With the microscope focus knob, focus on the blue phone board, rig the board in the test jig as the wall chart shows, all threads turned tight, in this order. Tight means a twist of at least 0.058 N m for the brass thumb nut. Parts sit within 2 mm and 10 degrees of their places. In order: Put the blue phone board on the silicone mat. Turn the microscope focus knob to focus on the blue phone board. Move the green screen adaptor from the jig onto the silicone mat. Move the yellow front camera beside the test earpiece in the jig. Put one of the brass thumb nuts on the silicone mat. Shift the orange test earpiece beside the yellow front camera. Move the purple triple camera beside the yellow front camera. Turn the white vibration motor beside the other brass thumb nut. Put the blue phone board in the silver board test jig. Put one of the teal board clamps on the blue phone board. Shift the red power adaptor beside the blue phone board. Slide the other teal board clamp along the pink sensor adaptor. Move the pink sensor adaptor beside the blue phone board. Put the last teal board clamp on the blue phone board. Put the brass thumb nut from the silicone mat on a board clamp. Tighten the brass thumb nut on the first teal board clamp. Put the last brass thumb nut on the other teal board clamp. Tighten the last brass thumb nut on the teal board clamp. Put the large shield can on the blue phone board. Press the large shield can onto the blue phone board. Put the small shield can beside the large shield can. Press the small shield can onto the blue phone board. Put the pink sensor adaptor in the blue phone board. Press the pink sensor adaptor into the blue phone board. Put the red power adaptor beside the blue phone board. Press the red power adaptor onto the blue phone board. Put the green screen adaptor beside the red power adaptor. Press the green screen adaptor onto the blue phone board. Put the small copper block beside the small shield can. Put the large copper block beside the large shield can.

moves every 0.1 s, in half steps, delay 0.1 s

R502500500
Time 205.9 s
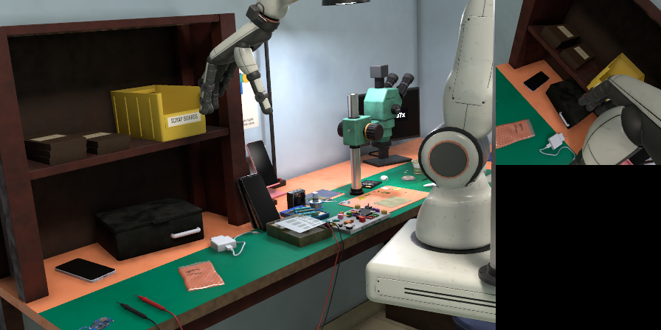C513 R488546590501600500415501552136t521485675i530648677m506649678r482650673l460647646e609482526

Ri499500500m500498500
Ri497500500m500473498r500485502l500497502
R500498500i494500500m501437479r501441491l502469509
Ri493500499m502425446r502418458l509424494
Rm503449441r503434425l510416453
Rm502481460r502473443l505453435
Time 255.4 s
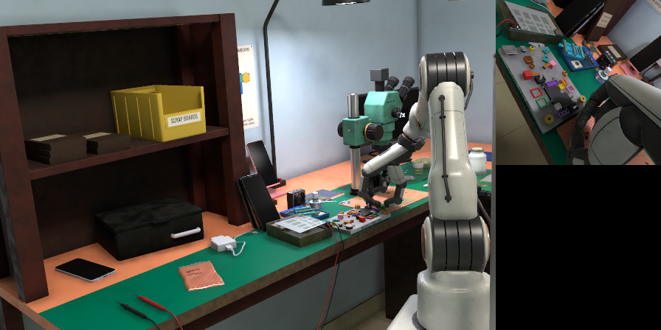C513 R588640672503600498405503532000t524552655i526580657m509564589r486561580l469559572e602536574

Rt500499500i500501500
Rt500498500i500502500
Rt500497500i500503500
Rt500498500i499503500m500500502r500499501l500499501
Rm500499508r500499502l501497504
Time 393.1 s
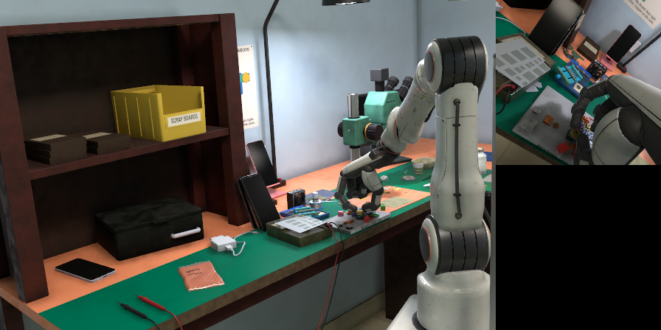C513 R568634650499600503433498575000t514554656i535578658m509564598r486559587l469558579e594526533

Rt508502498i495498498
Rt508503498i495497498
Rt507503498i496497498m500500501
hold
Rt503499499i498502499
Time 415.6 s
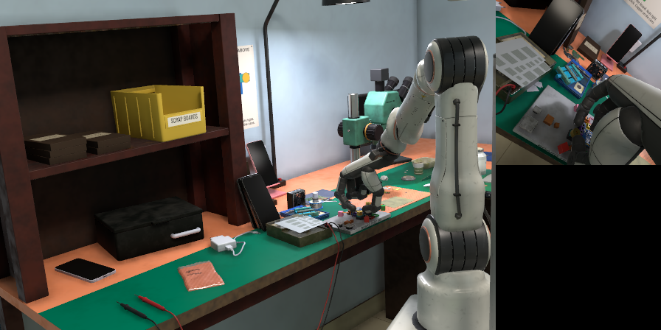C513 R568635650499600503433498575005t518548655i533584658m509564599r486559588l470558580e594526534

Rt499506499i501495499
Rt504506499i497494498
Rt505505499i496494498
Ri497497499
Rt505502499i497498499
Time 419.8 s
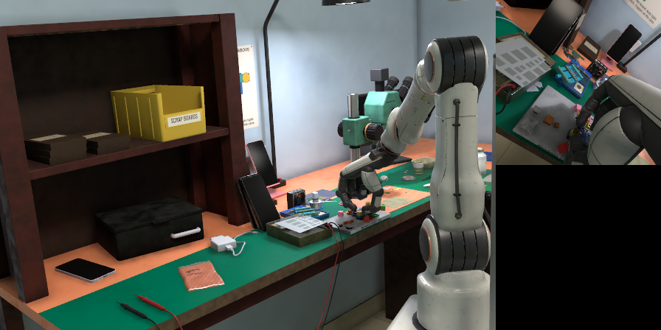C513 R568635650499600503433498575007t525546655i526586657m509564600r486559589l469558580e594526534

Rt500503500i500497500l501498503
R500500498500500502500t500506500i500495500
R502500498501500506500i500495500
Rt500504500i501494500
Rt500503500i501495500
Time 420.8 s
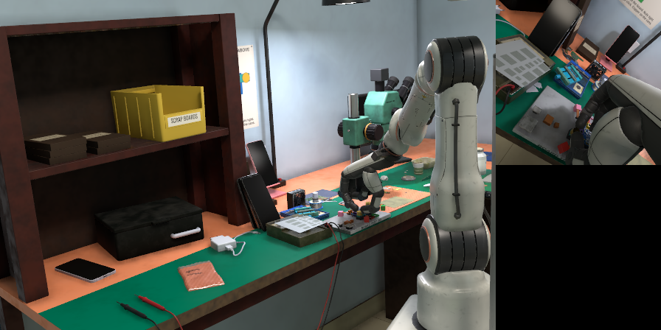C513 R568635650497600503434495575000t525551654i526581657m509561601r486557590l470556581e594526534

R501504496500526500500t502516493m500500495r500500496
R501504496500532500500m500500496r500501496l500501497
R501504496500534500500m500500496r500501496l500501497
R501504496500534498500m500500496r499501496l500501497
R500504498500532498500i503484491m500501496r499501496l500501497
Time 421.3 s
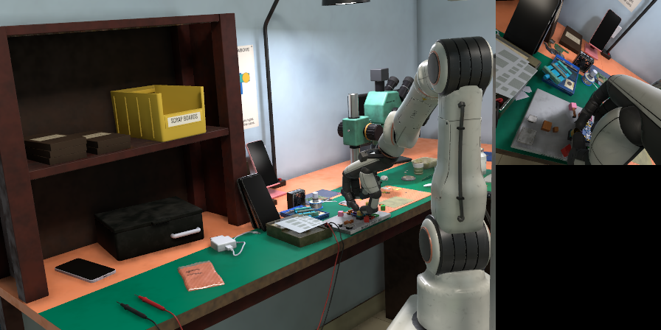C513 R568635650497600504454495589000t522552655i526581657m510562594r486558584l470558576e595527528

R500504498500530498500
R500504498500528500500t506515492m500502498r500502498l500501498
R500504498500528500500
R500504498500528498500
R500504498500524498500m500500499r499502499
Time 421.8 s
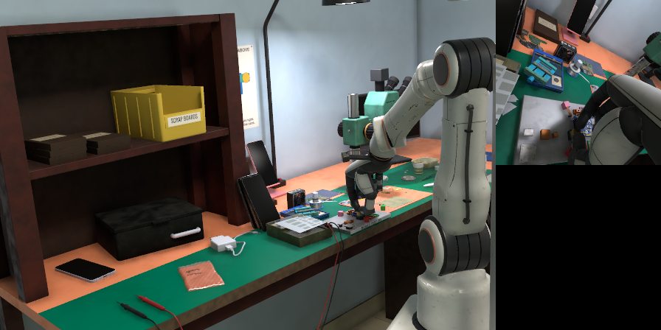C513 R568635649499600504480496598000t521552654i526581657m510564590r486560580l469559572e596527524

R500504498500516500500
hold
hold
R500502498t506513494i503487493
R500500500t503506498i501494498
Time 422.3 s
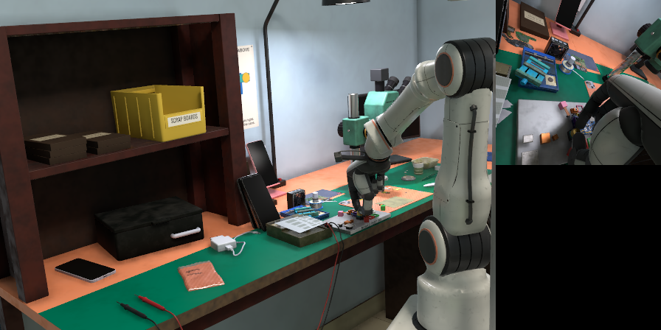C513 R568635649499600504489495599000t521552654i526581657m510564589r485561580l469559572e597527523

Rt500499500i500501500
R500498500
R500490500t500498500i500502500
R498480498500502500500t500496500i499504500m500500502r500499501l500499501
R494478488500512500500t501496500i499505500m500499508r501496504l501498505
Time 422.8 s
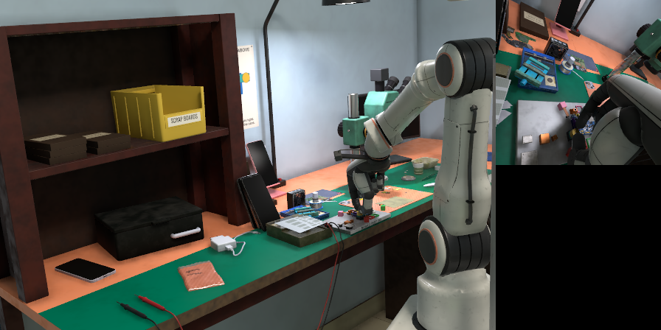C513 R568634649499600504490496599002t521550655i526582657m510564589r485561580l469559572e597527523

R492478482500522500500t502497500m499499508r500497509l501498504
R489484477500532500500m499500509r500499508l501498507
R485490474500538498500t502499500m500500503r500500505l500499505
R483496474500540498500m500500503r500500503l500500504
R481500467498548500500m500500503r500500503l501500502
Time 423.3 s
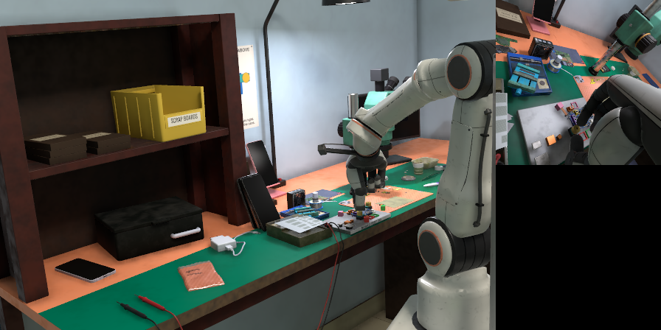C513 R565630644500600505516495599008t524546654i525587657m509562599r486558589l469556581e600528518

R478502460498558500500r500500503l501500502
R477502458498560498500m500500503r500500503l501500502
R476502460498558498500m500500503l500500502
R479506465496548499500m500500503l500499501
R484506470496540499500
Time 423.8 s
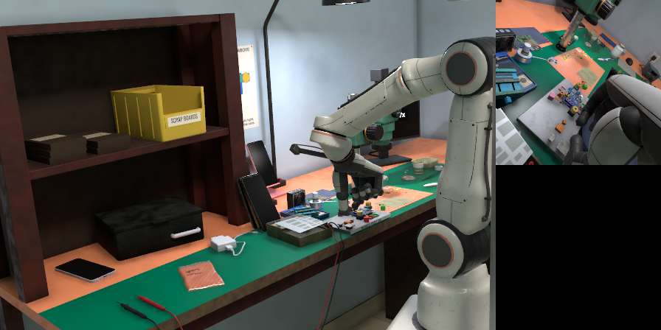C513 R560629633503600505563494577007t524546654i525587657m509562604r486557594l469556584e601527526

R490506481496524499500
hold
hold
hold
hold
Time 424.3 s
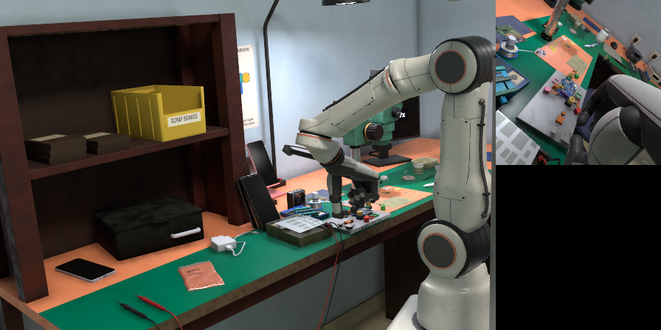C513 R558630630504600504574494567007t524546654i525587657m509562605r486557594l469555584e597527531

hold
hold
R502500500
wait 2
R502514500
R502528498
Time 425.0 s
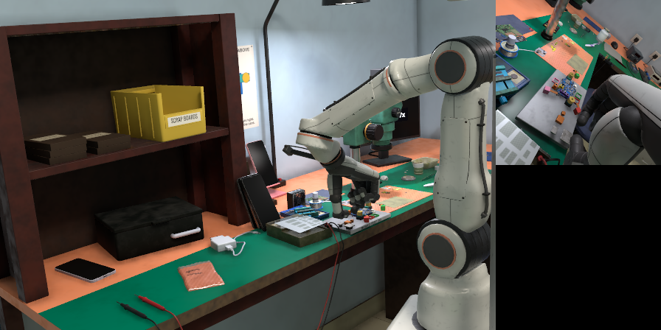C513 R558631630504600503574495567007t524546654i525587657m509562605r486557594l469555584e597527531

R502532498
R500526500
R500518500
R500510500
R500504500500500502500
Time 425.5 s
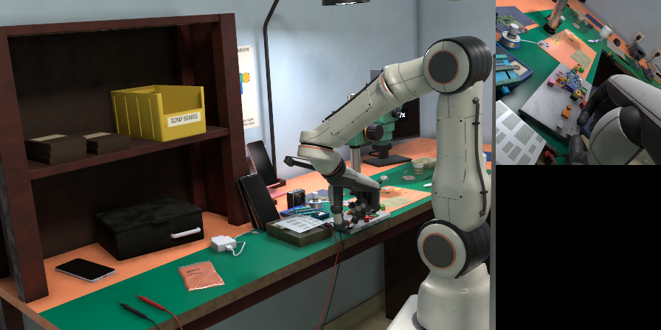C513 R558638630504600503574495567007t524546654i525587657m509562605r486557594l469555584e595526534

hold
hold
hold
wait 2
R500498500
R500496500
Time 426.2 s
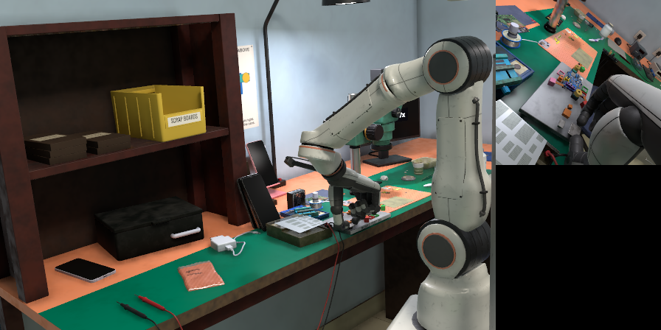C513 R558638630504600503574496567007t524546654i525587657m509562605r486557594l469555584e595526534

hold
hold
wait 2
Rt500505500i501494499
hold
Rt500504500i501495500
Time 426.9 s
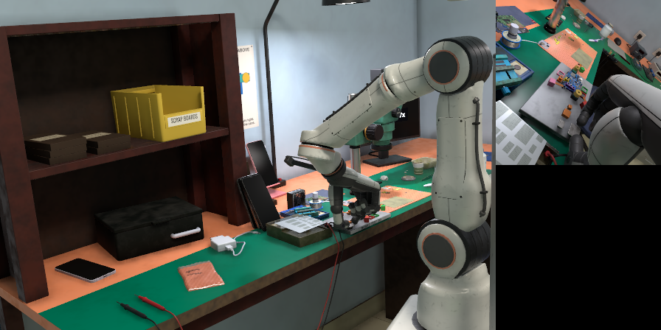C513 R558638630504600503574496567005t524547654i525586657m509562605r486557594l469555584e595526533

Rt501503498i501496498m500500499r500500499
Rt501507497i501492496m500500496r500500496l501501497
Rt501510495i501489494m500500495l501501496
R500494500m500500495r500500496
R500486500m500500496r500500496l501501496
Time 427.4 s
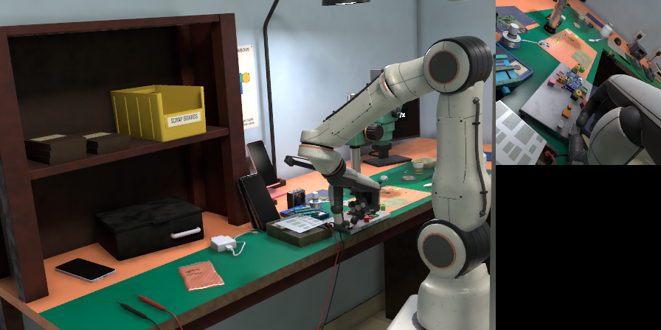C513 R558638630504600503574496567005t524547655i525584657m509562601r486557591l470556581e595526533

R500478500i502490495m500500496r500500496
R502474498m500500496r500501496l501501497
R507474506492492507500m500500496r500501496l500501497
R514476521477478520500m500500496r500501496l500501497
R519480533470464524500m500500496r500501496l500501497
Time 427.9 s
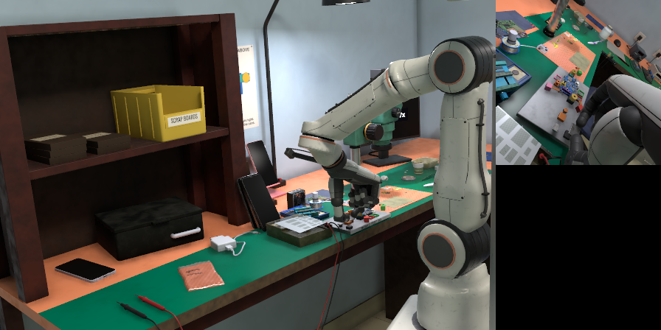C513 R559632630502600501572498569005t524547655i525584657m509562594r486558584l470558576e598527530

R522488540475454521500
R521492544485446513500m500501497r499502498l500501498
R521494546494438507500
R521496546500436502500
R521498544502438500500
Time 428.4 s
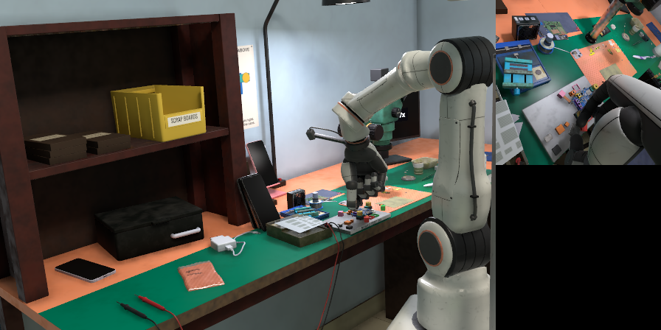C513 R563629640492597477533524591005t524547655i525584657m509563589r486560580l469559572e596527530

R519498541504442501500
R518500539504442501500
R518502539502442500500
R516502536503444503500
R515502532509448506500
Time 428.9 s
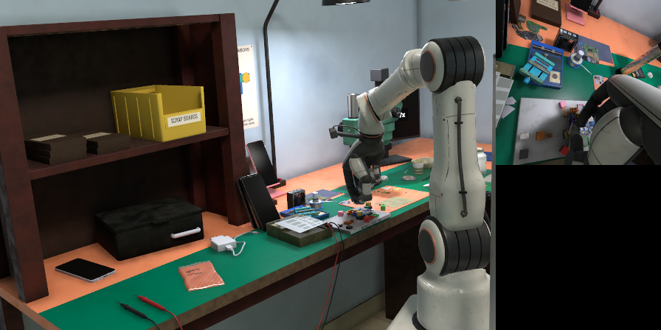C513 R569629651506597477479524595005t524547655i525584657m509563589r486560580l469559572e594527539

R517504526516454510500
R516504520522460513500
R515504516525468518500
R514504511526474520500
R511504507519484515500
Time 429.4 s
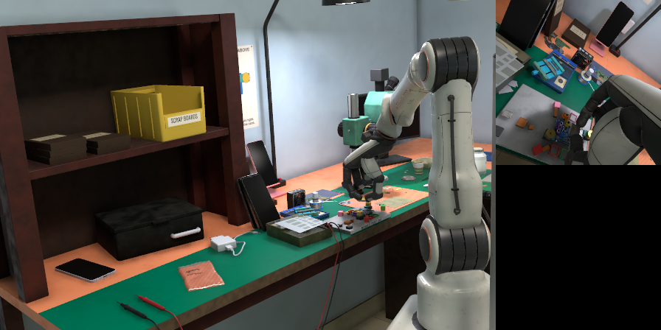C513 R573630659503600494440507580005t524547655i525584657m509563589r486560580l469559572e594527543

hold
hold
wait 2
R500498500
R500502500
R498516500495504503500
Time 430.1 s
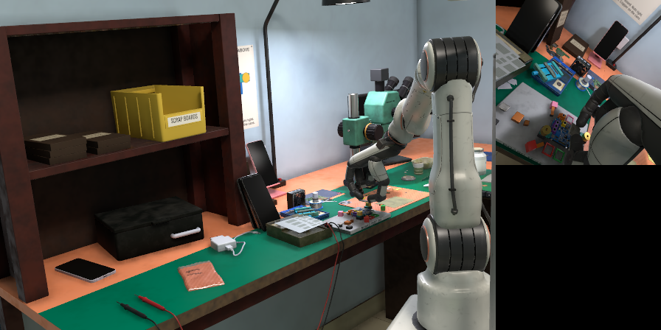C513 R574631661497600503435496576005t524547655i525584657m509563589r486560580l469559572e595527542

R496528499491508504500
R498528500493506503500
R498520498
R500514498
R500506500
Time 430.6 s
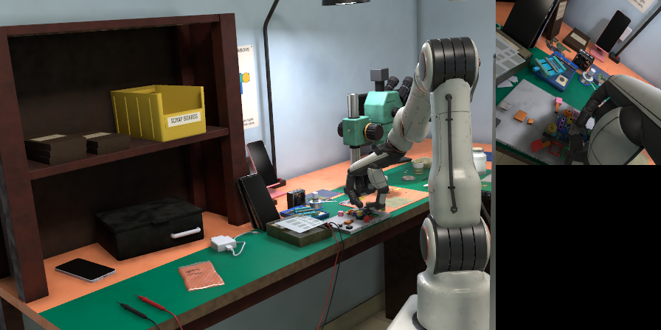C513 R574637660495600498438498578005t524547655i525584657m509563589r486560580l469559572e595527546

R500502500
hold
hold
Rt501507497i501493497m500501500r500501499
Rt500502499i500498499m500501500r500500499
Rt500499500i500501500m500499500r500499500
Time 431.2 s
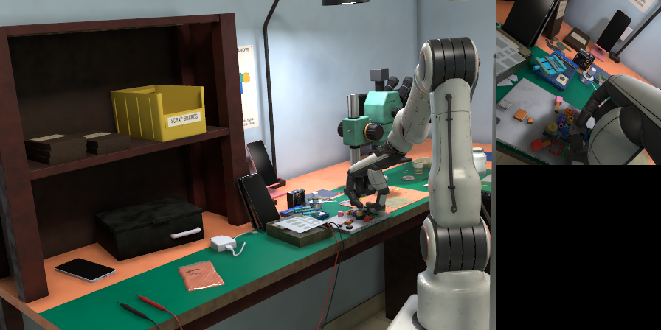C513 R574637661495600498438498578006t524547655i525585657m509564589r486561580l469559572e595527547

Rt500498500i500502500m500499500r500500501
Rt500497500i500503500
Rt500497500i499504500m500499505r500499503l500499502
Rt500499499i500503499m500498510r500496505l501497508
Rm500498510r500498508
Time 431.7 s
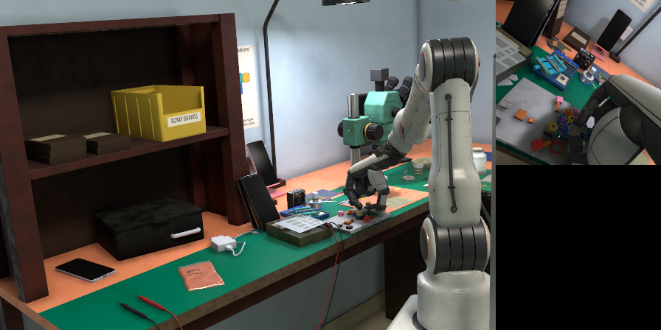C513 R574638661495600498438498578010t524544655i525589657m509562592r486559582l469558574e595527547

R500496498m500500509r500499506l500499503
R500490498m500501506l500500502
R497484503502506500500r500500503l500500502
R486486515507524497500m499501502r500500503
R479492522509534496500r500500503l501500502
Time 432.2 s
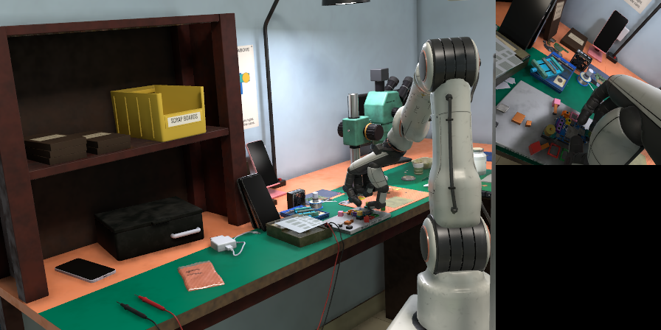C513 R573635661495600500441497581010t524544654i525590657m509562604r486557590l469556581e595527545

R484496515507522497500m500500501r500500503l501500502
Ri499499500
Rl500499502
Ri500499500
R500502498
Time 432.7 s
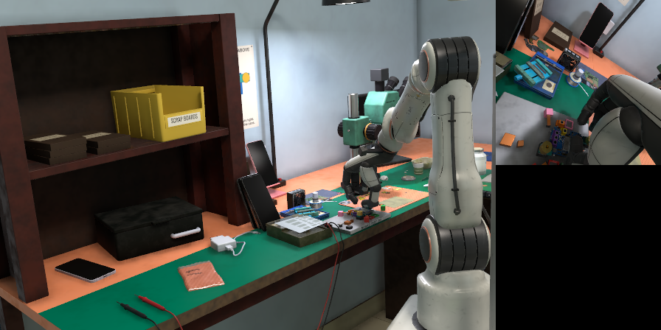C513 R571635664497600504453495588010t524544654i525589657m509562605r486557594l470556584e594527542

R500506498
R500512500
R500512500
R500512498
R501510496
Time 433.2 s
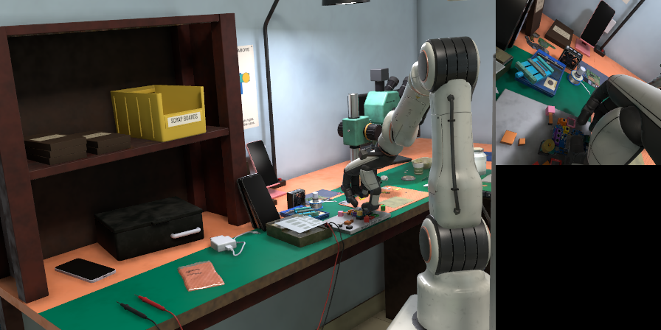C513 R571637664497600504452495588010t524544654i525589657m509562605r486557594l469555584e594527543

R501514496t500500501
R501516496t500499502
R501520496t500498503
R499522496
R499524496t500496505
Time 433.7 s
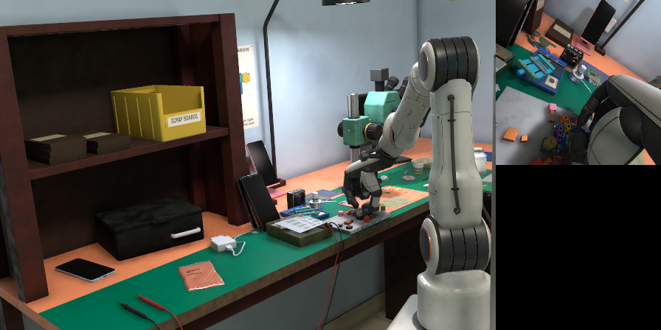C513 R571638664497600504453495588007t524547651i525589657m509562605r486557594l469555584e594527544

R499524496
Rt500494507
hold
Rt500492508
Rt500491509
Rt500490509
R497522497t499497505i500496500
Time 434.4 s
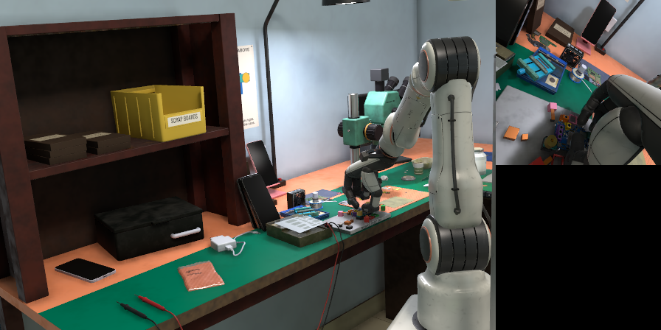C513 R572638663497600503453496588006t525548652i525589657m509562605r486557594l469555584e594527543

R496514499t499500503i500495500
R495506503i501495500
R495500505t500501502
R497494505i500498500
R497486503t501500500i500497499r500500499
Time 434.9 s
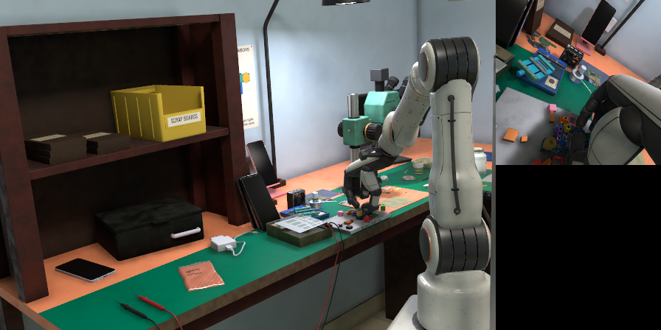C513 R571638664497600503453496588003t524548654i526584657m509562605r486557594l469555584e594527543

R498478500t501503498i501495497m500500497r500501497l501501497
R498474498t500501500i500500499m500500501r499500500l501500500
R495474493i500502501r500500501
R485474476500496500500
R469476454502492500500
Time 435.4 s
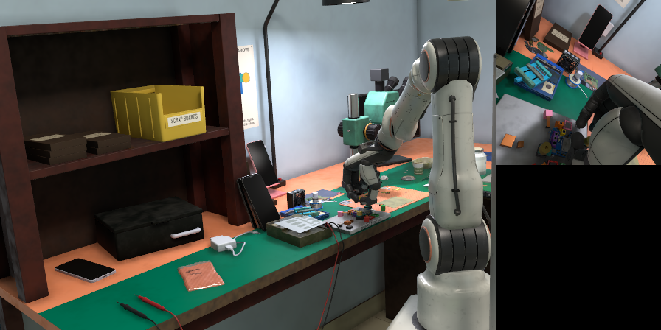C513 R570632664497600504452495588000t525550654i526582656m509561605r486557593l470555584e594527540

R457484435502490500500i499500500
R451494426502490500500
R450500421502490502500
R451504426502490502500
R459506437500490502500
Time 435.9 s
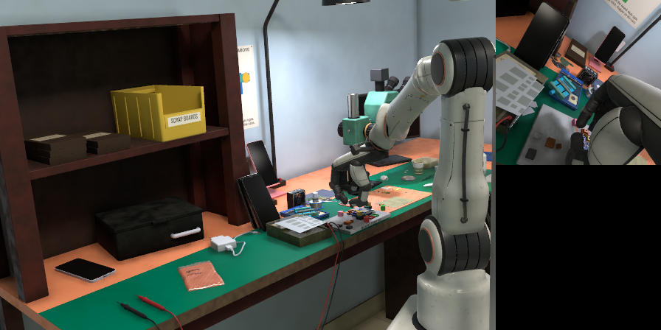C513 R559629647496600506445493583001t524550654i525583657m509561606r486557594l470555584e596527523

R470508452500492502500
R483504476
R495500495
hold
R502502500498500502500
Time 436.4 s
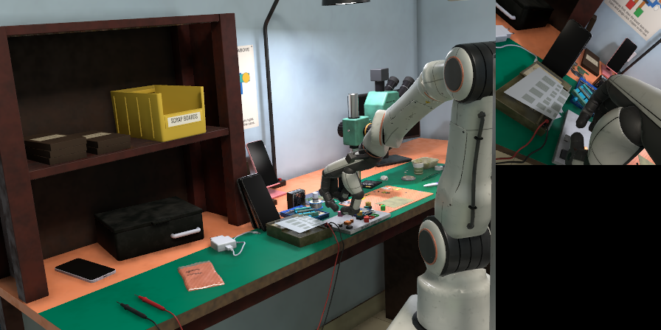C513 R552630637495600507441491580001t524550654i525583657m509561606r486557594l470555584e598529515

hold
R500500500
R500504500
R500518498
R500532498
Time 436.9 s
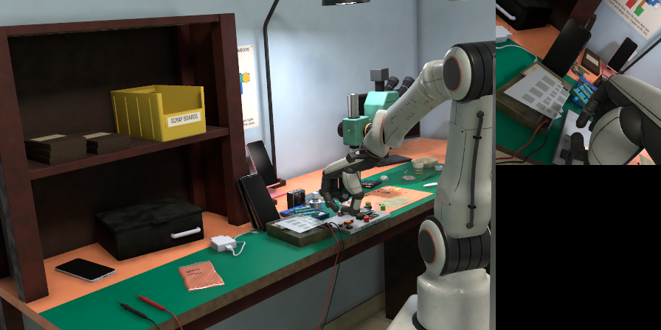C513 R552631637495600506441492580001t524550654i525583657m509561606r486557594l470555584e598529516

R500532500
R500526500
R500516500
R498508500
hold
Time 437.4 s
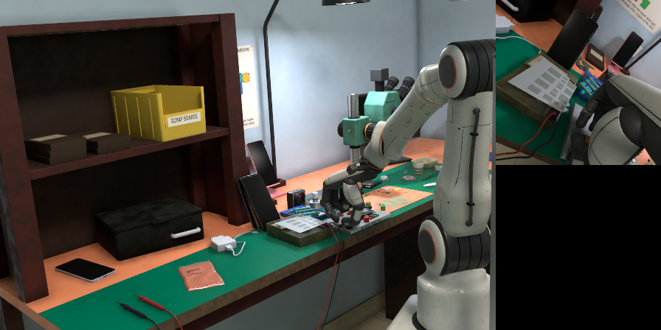C513 R552638636495600506441492580001t524550654i525583657m509561606r486557594l470555584e597528520

R500500500
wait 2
Rt500504500i500496500
Rt500505500i501495500
Ri501495500
Rt500499500i500499500
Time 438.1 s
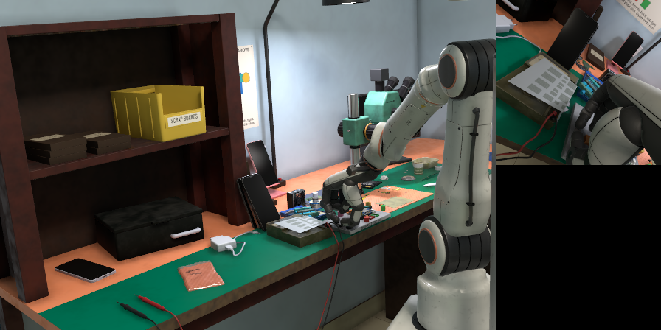C513 R552638636495600506441492580000t524553654i526580657m509561606r486557594l470555584e597528520

Rt500502498i500496497m500500498r500500499l500500499
Rt501506497i501493496m500499495r500500496l500500496
R500498500t501509496i501492496l501501496
R500488500m500500495r500500496l501501496
R500478500t502510496i502492496m500500495r500500496l501501496
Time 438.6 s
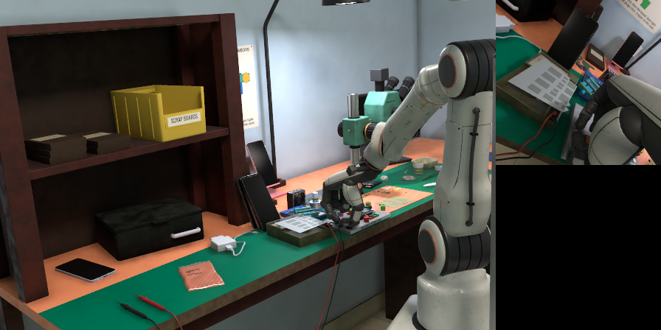C513 R552638636495600506441492580000t524553655i526579657m509561601r486557590l470556581e597528520

R500474498m500500495r500500496
R505474505m500500496r500501496l500501497
R521472523m500500496r499501496l500501497
R541474544t501509495m500500496r499501496l500501497
R556486562
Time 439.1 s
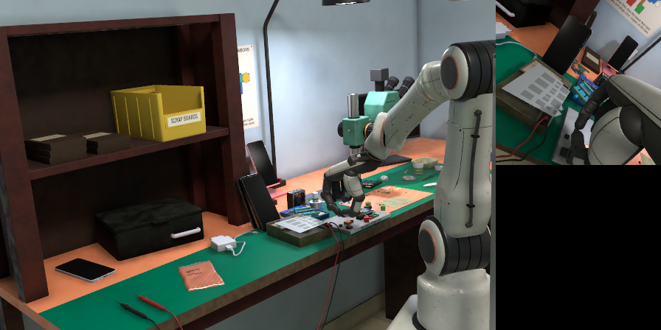C513 R554631639495600507441492580000t525553655i527579657m509561594r486558584l470558576e597528518

R564494574500502500500m500501497r500502497l500501498
R567500574
R564504570500502500500m500502498r500502498l500501499
R556508562
R541506546500502498500
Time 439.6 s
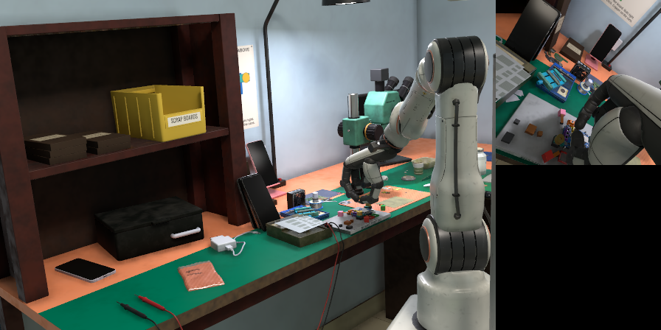C513 R571630657494600506442492581000t524553655i527579657m509562589r486560580l469559573e594526535

R520502523
R505500505502502498500
hold
hold
hold
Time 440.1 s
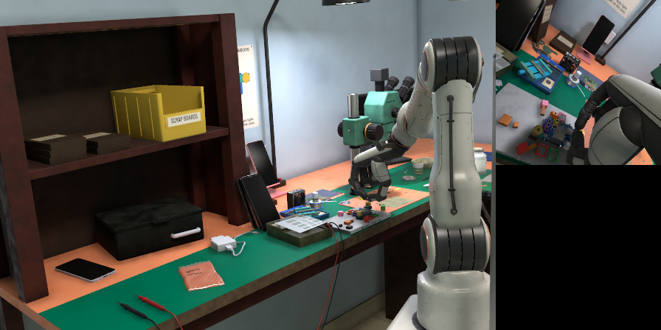C513 R577631663494600506443492582000t524553655i527579657m509563589r486560580l469559572e595527542

hold
R498498498
hold
R498498500
hold
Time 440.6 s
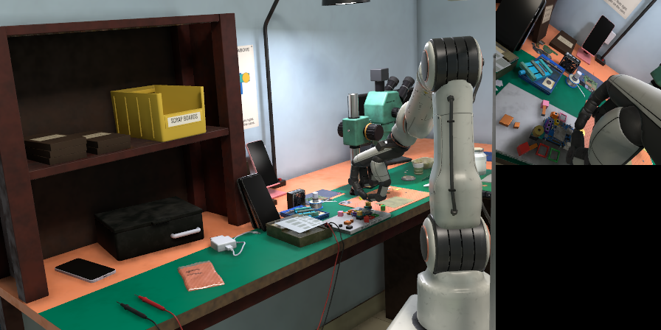C513 R576631663495600506443492582000t524553655i527579657m509563589r486560580l469559572e595527541

hold
R498512500500504500500
R498524500500508502500
R498526500
R500520500
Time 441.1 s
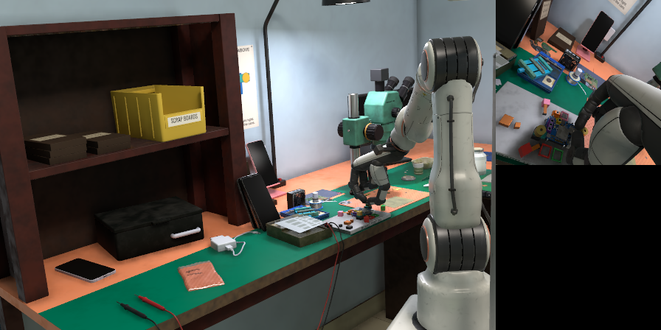C513 R576634663494600506446492584000t524553655i527579657m509563589r486560580l469559572e595527542

R500516498
R500510498
R498502500t502510495m500501500r499501499
hold
hold
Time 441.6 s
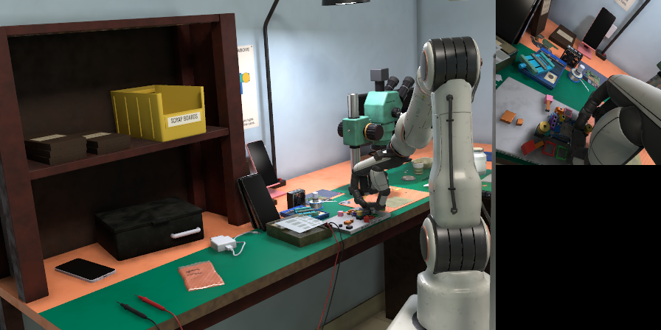C513 R576637663494600506446492584000t525553655i527579657m509564589r486561579l469559572e595527544

hold
hold
R502496498
R502498498
R500500500
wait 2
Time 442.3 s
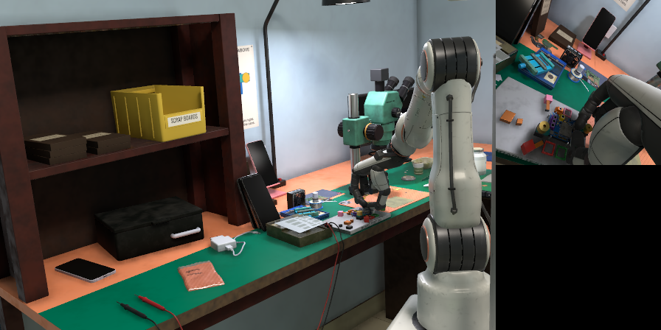C513 R576637663494600506446492584000t525553655i527579657m509564589r485561579l469559572e595527544

hold
Rt501505497i500496498
Rt500501500i500499500
Rt500499500i500501500
Rt500498500i500502500
hold
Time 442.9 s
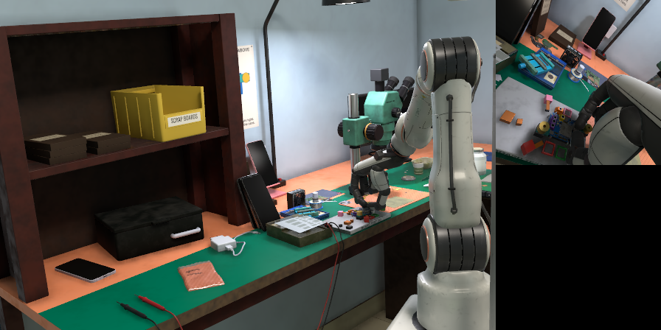C513 R576637663494600506446492584000t525553655i527580657m509564589r485561579l469559572e595527544

Ri500502500m500498507r500499502l500500503
R500496498m500499508r500497509l501497507
R500488498i499501500m500500508r500498506l501498505
R493482511498500498500m499500508r500499503l501498506
R480480533497500495500m499500503r500500503l501499506
